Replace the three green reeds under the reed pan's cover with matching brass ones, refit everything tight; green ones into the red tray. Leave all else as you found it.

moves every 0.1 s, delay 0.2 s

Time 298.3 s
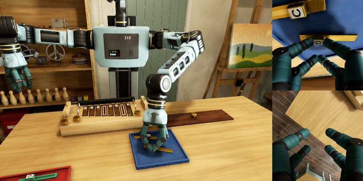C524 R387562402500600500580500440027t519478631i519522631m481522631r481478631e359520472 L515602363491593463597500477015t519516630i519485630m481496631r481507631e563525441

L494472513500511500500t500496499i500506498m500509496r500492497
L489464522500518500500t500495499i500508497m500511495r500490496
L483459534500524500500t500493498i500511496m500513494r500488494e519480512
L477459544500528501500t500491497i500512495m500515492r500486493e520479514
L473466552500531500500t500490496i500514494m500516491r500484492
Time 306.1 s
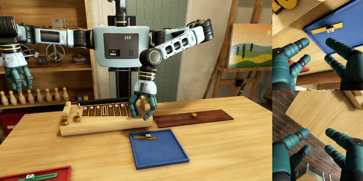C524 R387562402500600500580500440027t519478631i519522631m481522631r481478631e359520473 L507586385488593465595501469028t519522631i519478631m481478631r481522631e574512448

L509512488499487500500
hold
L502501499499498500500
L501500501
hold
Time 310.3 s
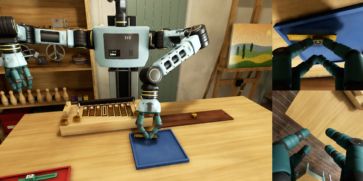C524 R387562402500600500580500440027t519478631i519522631m481522631r481478631e359520473 L512599377497593463600500493015t518516630i519485630m481495630r481506630e568519444

L498473505500545500500t500492497i500513495m500511495r500489495
L497468505500552500500t500491497i500515494m500513494r500487494
L496467506500556501500t500490496i501516493m500514492r500486493
L494468507500558501500t500489496i501518492m500516491r500484492
L490473511499559501500i501519492m500517491r500483491
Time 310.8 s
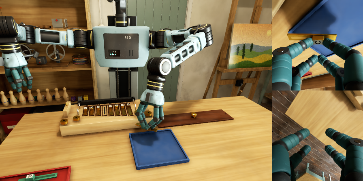C524 R387562402500600500580500440027t519478631i519522631m481522631r481478631e359520473 L510589379479593470582500443015t518516631i519485631m481495630r481506630e574518448

L485480515499559501500
L481488519499560501500i501519492
L478493521500559500500
L476497523500559500500
L475499524500559500500
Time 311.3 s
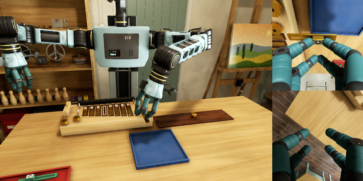C524 R387562402500600500580500440027t519478631i519522631m481522631r481478631e359520473 L505580385463593495513500401015t518516630i519485631m481495630r481506630e575521447

L474499524499559501500
L474500525500559501500
L474499525500559501500e455501487
L474500525500559500500
L474499525500558500500
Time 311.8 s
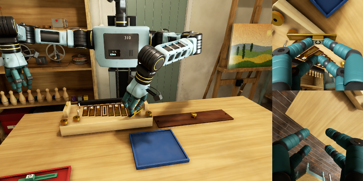C524 R387562402500600500580500440027t519478631i519522631m481522631r481478631e359520473 L494580394471593524435500424014t518516630i519485631m481495630r481506630e561525440

L473499525499558500500
L474499526500558500500
L474499526500558500500
L474499526500558500500
L474500527500558501500
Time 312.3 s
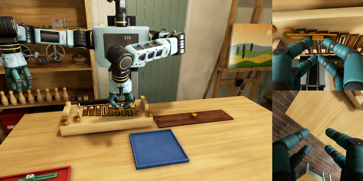C524 R387562402500600500580500440027t519478631i519522631m481522631r481478631e359520473 L483580404499593537400500496014t518516630i519485631m481495630r481506630e542525437

L474500527500559501500
L475501527500559501500
L477504525500557500500
L480509522500555500500
L485512518500547500500
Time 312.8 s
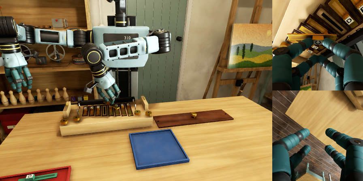C524 R387562402500600500580500440027t519478631i519522631m481522631r481478631e359520473 L473580415527593526430500572014t518516630i519485631m481495630r481506630e526524438

L490512513500537501500i501519492
L495509508500524501500i501519492
Li501519492
L500502502t500492497i501513494m500511494r500489494
Lt500496499i501508497m500506497r500494497
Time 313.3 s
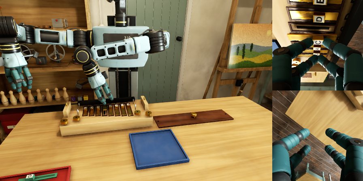C524 R387562402500600500580500440027t519478631i519522631m481522631r481478631e359520472 L468585420537593507480500598014t518516630i519485631m481495630r481506630e520523439

Li501508497
Li502508497r500493497
L501500501i502508497
L501504500500500500500t500495498i502508497
L501509500i502508497
L501512500i502508497
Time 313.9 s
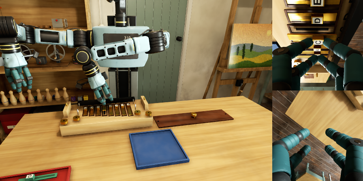C524 R387562402500600500580500440027t519478631i519522631m481522631r481478631e359520472 L467585420537593507482500598016t518517631i519485631m481495630r481507630e520524439

L501512501i502508497
L501510501i502508497
L501507501i502508497
L501505501i502508497
L501504501i502508497
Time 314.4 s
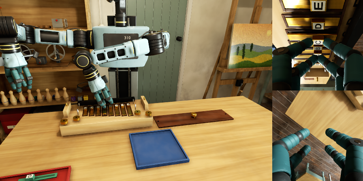C524 R387562402500600500580500440027t519478631i519522631m481522631r481478631e359520472 L467589419537593507482500598016t518517631i519485631m481495630r481507630e519526439

Li502508497
Lt500494498i502509496m500508496r500492496
Lt500493498i502511496m500510495r500490495
Lt500492497i502513495m500512494r500488494
Lt500490497i502515495m500513493r500486494
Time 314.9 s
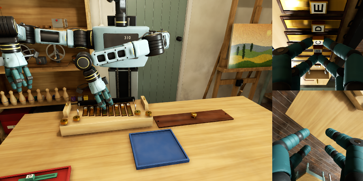C524 R387562402500600500580500440027t519478631i519522631m481522631r481478631e359520472 L467591419536593507482500598016t518517630i519485630m481495630r481507630e519526439

Lt500489496i502517493m500515492r500485492
L501502501t500483493i502525488m500523486r500477486
L501504501t500480491i502529485m500527482r500473483
L502506502i502529485
L502508502i502529484r500473482
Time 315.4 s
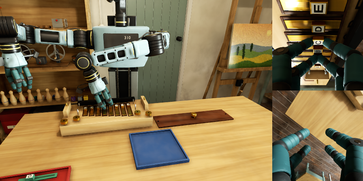C524 R387562402500600500580500440027t519478631i519522631m481522631r481478631e359520472 L467591419536593507482500598014t518516630i519486630m481495630r481506630e519526439

L503509502i502529484
L503511501i502529484
L503512501
L503513501
L503511501
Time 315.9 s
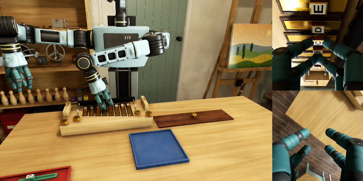C524 R387562403500600500580500440027t519478631i519522631m481522631r481478631e359520472 L467591420536593506482501598014t518515630i519486630m481495630r481505630e520527439

L502508501
L502504501
L501501501
L501499501
L500497501
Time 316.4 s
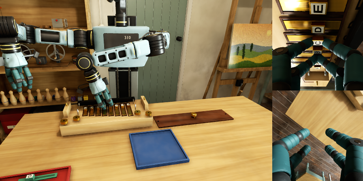C524 R387562403500600500580500440027t519478631i519522631m481522631r481478631e359520472 L467591420535593506482500598014t518515630i519485629m481495630r481505630e520527439

hold
hold
hold
R508502506500503500500t500501500i500499500m500499500r500501500 L501498501t500490496i500516493m500515492r500486492
R517505511500507500500 L501499501t499500500i500500499m500501500r500501500
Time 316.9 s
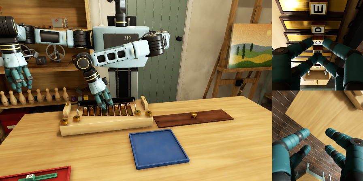C524 R387562402500600500580500440027t519478631i519522631m481522631r481478631e359520472 L467591419537593507482500598014t518515630i519486630m481495630r481505630e519527439

R531511519500514500500 Lt500502500i500498500m500498500r500502500
R544516526500520500500 L501498501t500504500i500496500m500496500r500503500
R553520532500525500500 L501495501t501507500i500493500m500487500r500512500
R559523536500528500500 L501490501t501507500i500493500m500486500r500513500
R561524538500529500500 L501483501t500502501i500497501r500511501
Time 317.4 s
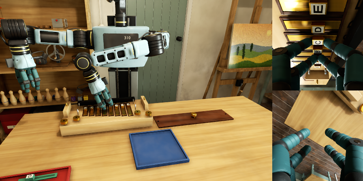C524 R395565407500600500572500431026t519479631i519521631m481521631r481479631e358521473 L467591419537593507482500598019t518518630i519483630m481493630r481508630e519527439

R562524538500529499500e507498486 L502477502t500499501
R559525536501528499500 L507478505499500502500m500497501
R554526533501527499500 L514482509499500504500
R542524527501522499500 L527486518499500509500m500499500r500501500
R530520519500516499500 L541487527498500513500e569487494
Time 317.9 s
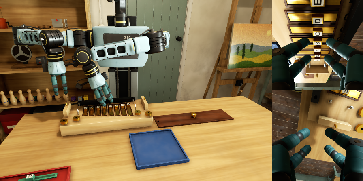C524 R419575421499600499539500408025t519479631i519521631m481521631r481479631e360521470 L468584420536593507482500598029t518522631i519478631m481479631r481521631e521523439

R517512511500509499500 L552487536498500516500
L558489541497500518500
R503502503 L557495541498499518500
L552503538498499517500
L539510529499499513500
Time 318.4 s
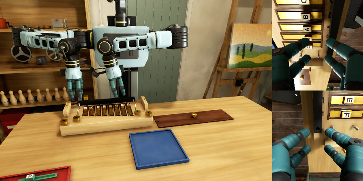C524 R430582429500600500518500402025t519479631i519521631m481521631r481479631e363522464 L483579430519598502483501598028t518522631i519478631m481478631r481522631e548518438

L526513520500500509500
L514511511500500505500
L506506505
hold
hold
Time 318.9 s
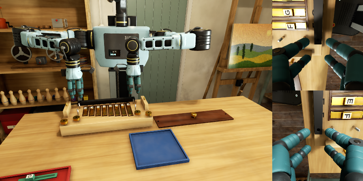C524 R431583429500600500518500402025t519479631i519521631m481521631r481479631e363522464 L497582441501600500482500598028t518522631i519478631m481478631r481522631e573522446

hold
R501505501t500503499i500496499m500496499r500504499 L501505501t500497499i500504499m500503499r500496499
R502511501t500506498i500490497m500491497r500510497 L501512501t500490497i500514496m500513496r500486496
R502519500t500502499i500496499m500497499r500504499 L501520501t500496499i500506499m500505499r500494499
R502523500t500499501i500502501m500502501r500498501 L500523500t500490497i500515495m500515495r500485495
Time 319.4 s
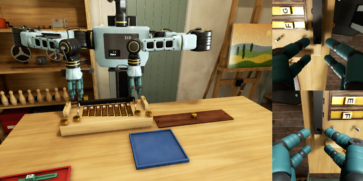C524 R431583429500600500518500402022t519481631i519519631m481519631r481481631e363522464 L498583441500600500482500598025t518520631i519480631m481480630r481520631e574522447

R501520500e501503497 L500520501t500504502i500495502m500495502r500506502
R501514501 L500514501i500493502
Lt500506502
L501504502i500493502
L501501501i500497501m500498501
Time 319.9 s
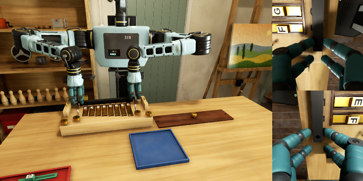C524 R431591429500600500518500402022t519481631i519519631m481519631r481481631e364524463 L498591441500600500482500598018t518518631i519484630m481484630r481516630e574526446

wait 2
R500500501t500505500i500494500m500495500r500506500 Lt500495500i500505500m500505500r500495500
R500501501 L501501501
Rt500506500i500494500m500495500r500506500 Lt500495500i500505500m500505500r500495500
Rt500501500i500499500m500495500r500505500 Lt500499500i500501500m500505500r500495500
Rt500504498i500493497m500495498r500505498 Lt500497499i500506498m500505498r500495498
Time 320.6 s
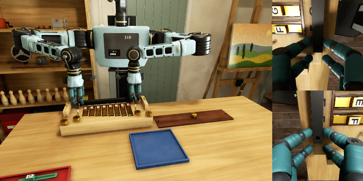C524 R431592429500600500518500402016t519484631i519516632m481516631r481484631e364524463 L498592441500600500482500598017t518516631i519483631m481484631r481516631e574526446

Rt500510496i500484493m500488495r500513494 L500500500t500491496i500515494m500512495r500488495
Rt500515494i500477489m500482491r500519490 Lt500486494i500522490m500518491r500482491
Rt500515493i500476488m500484491 Lt500486493i500522489m500516491r500484491
Rt500516493m500486492r500514492 Lt500485494i500523489m500514493r500487493
Rm500486493 Lm500513493
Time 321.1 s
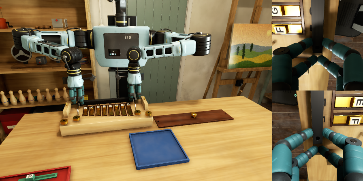C524 R431592429500600500518500402012t519486631i519515631m481507628r481495628e364524463 L498592441500600500482500598013t518514631i519485631m481494628r481506628e574526446

Rt500515494
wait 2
R501499501
R501496501 L501496501
R501493501 L501493501
R501489501 L501489501
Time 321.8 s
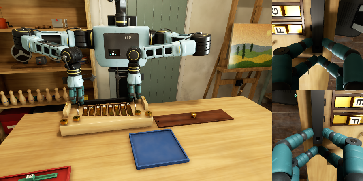C524 R431592429500600500518500402012t519486631i519515631m481506628r481495628e364524463 L498592441500600500482500598012t518513630i519485631m481494628r481505628e573526446

R501486501 L500486501
R501482498 L501482498
R502481492 L502481492
R505483475 L505484475
R508489459 L507489459
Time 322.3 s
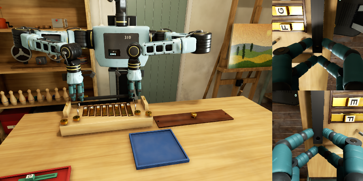C524 R431587428500600500518500402012t519486631i519515631m481506628r481495628e364523463 L498587441500600500482500598012t518513630i519485631m481494628r481505628e574525446

R510496447 L510496448
R510502446e526497471 L510502446
R508505459e521498478 L508506459e497500498
R505506476 L505507475e497502498
R502504490 Le498500499
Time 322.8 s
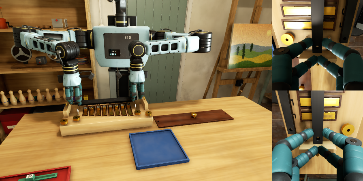C524 R434584411500600501518501402012t519486631i519515631m481506628r481495628e371521454 L501584423500600501482499598012t518513630i519485631m481494628r481505628e574524447

L501502498
R500501500
hold
hold
hold
hold
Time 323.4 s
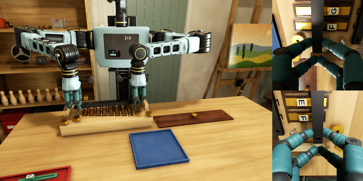C524 R435586406500600500518500402012t519486631i519515631m481506628r481495628e374521451 L502586419500600500482500598012t518513630i519485631m481494628r481505628e573524446

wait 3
R499501502 L500502501
R499503502 L500503502
R500506502 L500505502
R500507501 L500506502
R500507501 L501507501
R500507501 L501508501
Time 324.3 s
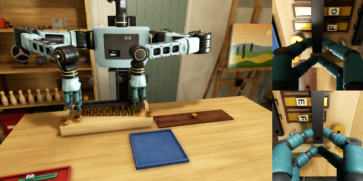C524 R435587406500600500518500402012t519486631i519515631m481506628r481495628e374522451 L502587419500600500482500598012t518513630i519485631m481494628r481505628e573525446

R500507501 L501508501
R500507501 L501508501
R500508501 L500508501
R500508501 L500508501
R500508501 L500507501
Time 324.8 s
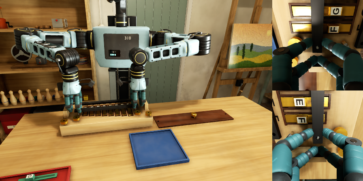C524 R435590406500600500518500402012t519486631i519515631m481506628r481495628e374523451 L502591419500600500482500598012t518513630i519485631m481494628r481505628e573526446

R500506501 L501506501
R500504501 L501504501
hold
hold
hold
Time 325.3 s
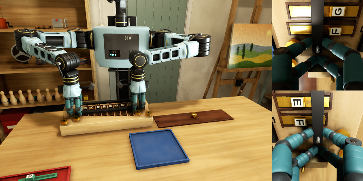C524 R435593406500600500518500402012t519486631i519515631m481506628r481495628e374524451 L502593419500600500482500598012t518513630i519485631m481494628r481505628e573527446

Rt500507497i500487495m500493497r500507497 Lt500493497i500512495m500507497r500493497
R500498501t500499500i500499500m500501500r500501500 L501498501t500501500i500500501m500499500r500499500
R500495501t500498500i500502500m500502500r500498500 L501495501t500502500i500498500m500498500r500502500
R500490501t500496500i500504500m500504500r500496500 L500490501t500504500i500496500m500496500r500504500
R501482501t500494500i500506500m500508501r500490501 L500482501t500506500i500494499m500492501r500509501
R501476502m500509502r500489502 L500476502m500490502r500510502
R500474505t500497500i500503500m500509502r500490502e498490503 L500476503t500503500i500498500m500491502r500509502
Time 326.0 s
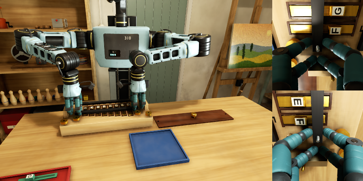C524 R435592406500600500518500402017t519483631i519517631m481509628r481493628e374524451 L502592419500600500482500598018t519516631i519483631m481492628r481508628e573527446

R499475511r500493501e494489507 L500479507m500493502r500507502
R496476524m500504501r500495501e489490513 L498480515
R493479538e482493521 L496480524r500503501
R492490549e477500526 L494484536
R491503553e478505527 L493491544m500499500
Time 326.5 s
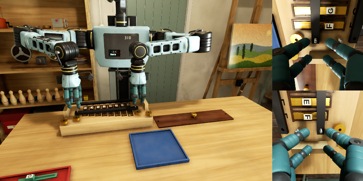C524 R434583409500600500518500402027t519479631i519522631m481519631r481481630e372520453 L502584421500600500482500598026t519521631i519479631m481481631r481519631e574523447

R493514544m500501500e483508521 L493502545
R495517531e489508514 L494511541
R498513517e494506507 L496515530
Re497502503 L497515520
L499510511
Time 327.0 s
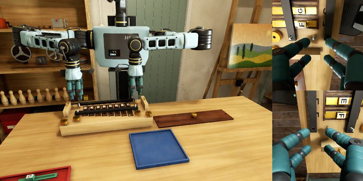C524 R431583427500600499518499402027t519479631i519522631m481521631r481479631e364521463 L499581436500600499482501598026t519521631i519479631m481479631r481520631e575521447

hold
hold
hold
L500500501
hold
R501503501t500502499i500495498m500497499r500503499 L500503501t500499500i500503499m500503499r500497499
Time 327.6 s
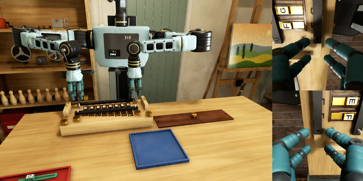C524 R431585429500600500518500402027t519479631i519522631m481521631r481479631e363522464 L498585441500600500482500598026t519521631i519479631m481479631r481520631e574523447

R501508501t500507498i500488496m500489497r500510497 L501508500t500494498i500510497m500510497r500490497
R501515501t500503500i500495499m500495499r500504499 L501515500t500498500i500504499m500504499r500496499
R501522500t500507499i500489497m500489497r500511497 L501522500t500493498i500511497m500510497r500489497
R501522500t500498501i500505502m500505502r500496502 L500523501t500502502i500496502m500496502r500505502
R500518501t500497501 L500518501t500502501
R500510501 L500511501
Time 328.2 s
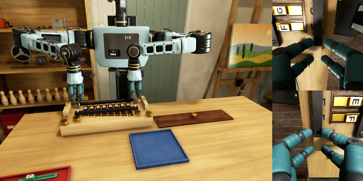C524 R431589429500600500518500402013t519484630i519513629m481513629r481486629e364523463 L498589441500600500482500598015t519517630i519486629m481486629r481514629e574525446

hold
R501501501
Rr500499500 Li500498500
Ri500501500 Li500497500m500498500
hold
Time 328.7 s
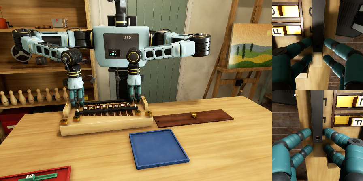C524 R431594429500600500518500402021t519481631i519519631m481519631r481481631e364525462 L498594441500600500482500598020t519519631i519482631m481482631r481519631e573527446

Rt500505500i500495500m500495500r500505500 Lt500496501i500503501m500504501r500495500
Ri500495500 Li500503501m500504501
R500501501t500505500m500495500r500505500 L501501501t500495500i500504500m500504500r500494500
Rt500499500i500501500m500495500r500505500 Lt500495500i500505500m500506500r500495500
Rt500505498i500492497m500493497r500507497 L501502502t500495498i500506498m500506498r500495498
Rt500511495i500483493m500487494r500514493 Lt500490496i500515494m500513495r500488495
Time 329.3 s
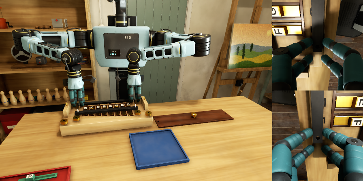C524 R431594428500600500518500402015t519485631i519516631m481515631r481486631e364525462 L498594441500600499482501598016t519515632i519484631m481484631r481514631e573527446

Rt500515494i500477490m500481490r500519490 Lt500486493i500524489m500519490r500481490
Rt500514494r500514492 Lt500486493i500524488m500517491
Ri500477490r500512494 Lt500485494i500524489m500514493r500486493
Ri500478490
hold
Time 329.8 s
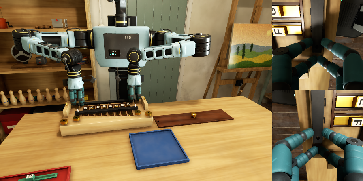C524 R431594428500600500518500402012t519486630i519515630m481506628r481495627e364525462 L498594441500600499482501598012t519513630i519485631m481494628r481505628e573527446

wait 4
R501498501 L501498502
R501494501 L501495502
R501490501 L501490501
R500485501 L500485501
R500480500 L500480500
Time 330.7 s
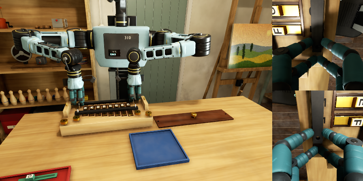C524 R431593429500600500518500402012t519486630i519515630m481506628r481495627e364525462 L498593441500600500482500598012t519513631i519484631m481494628r481505628e574527446

R501476496 L501477496
R503478485 L503479485
R505485475 L506485475
R505494475 L506494475
R504501482e509495489 L504501482
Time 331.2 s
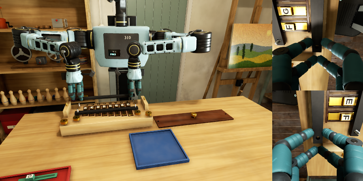C524 R431585426500600500518500402012t519486630i519515630m481506628r481495627e364523462 L498585439500600500482500598012t519513631i519484631m481494628r481505628e574524447

R502503491e504497495 L502504491e501498500
Le500497500
hold
hold
hold
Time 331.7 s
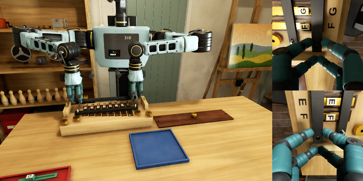C524 R432585420500600500518500402012t519486630i519515630m481506628r481495627e367521458 L499586432500600500482500598012t519513631i519484631m481494628r481505628e574523447

R501502502 L501501502
R501503502 L501503503
R501505502 L501505503
R500506502 L501506502
R500507501 L500508502
R500508501 L500508501
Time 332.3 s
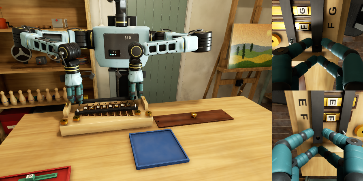C524 R433586420500600500518500402012t519486630i519515630m481506628r481495627e367522458 L500586433500600500482500598012t519513631i519484631m481494628r481505628e574523447

R500508501 L500508501
R500507501 L501507501
R501507501 L501508501
R501508501 L501508501
R500508501 L501508501
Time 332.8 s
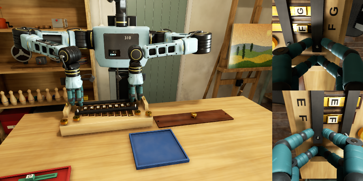C524 R432590420500600500518500402012t519486630i519515630m481506628r481495627e367523458 L499590433500600500482500598012t519513631i519484631m481494628r481505628e574525447

R500507501 L500507501
hold
hold
hold
Rt500510496i500483492m500490495r500509495 L501500501t500489496i500519493m500510495r500490495
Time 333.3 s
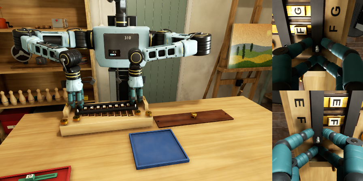C524 R433593420500600500518500402012t519486630i519515630m481506628r481495627e367524458 L500593433500600500482500598012t519513631i519484631m481494628r481505628e574526446

R500498501t500503499i500494498m500497499r500503499 L501499501t500496499i500507498m500504499r500496499
R500495501t500499500i500501500m500501500r500499500 L501495501t500501500i500499500m500499500r500501500
R500490501t500497500i500503500m500503500r500497500 L501490501t500503500i500497500m500497500r500503500
R501482501t500495500i500505500m500505500r500495500 L500482501t500505500i500495500m500495500r500505500
R501476501500499500500t500495500i500505500m500509502r500490502 L500477501500499500500t500507499i500493499m500490501r500510501
R501476500500493500500i500503500m500510502r500490502 L501478500500492500500t500505500i500497500m500490502r500511502
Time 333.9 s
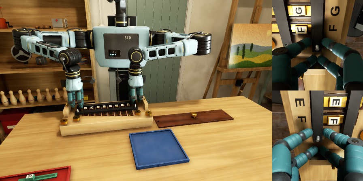C524 R432591420500600500518500402017t519484630i519517631m481508628r481493628e367524458 L500591433500600500482500598017t519515631i519482631m481492629r481508629e574526447

R501479497500483500500m500508502r500491502 L501482498500482500500m500492502r500509502
R503480490500467500500m500506501r500494502e505492495 L501483495500465500500i500501500m500495501r500506501
R505480483500452500500e510490490 L501482491500449500500i500501500m500497501
R508483474500439500500m500502501 L501482486500436500500
R510489467500432500500r500498501 L502486481500430500500
